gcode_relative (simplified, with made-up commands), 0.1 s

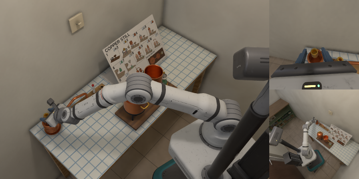R 593 642 140, 70 43 -58, 52 -86 -1, 52. Base. Camera -214 616 1258, 51 -31 -80, -52 -85 0

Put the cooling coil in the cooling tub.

G91 G1 X2.6 Y1.1 Z-4.9 A0.0 B0.0 C0.0 S36.8
